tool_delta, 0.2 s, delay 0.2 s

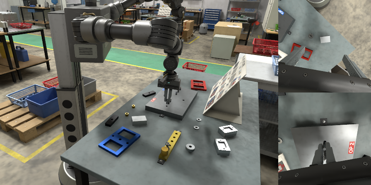R 167 499 954, 0 100 -1, -95 0 31, 9. L 271 298 1473, 0 100 0, 0 0 100, 110. Base. Camera 1422, 1 44 90, 100 -3 0

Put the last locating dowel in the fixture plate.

R498500504500500500491 L500499500 B500500500
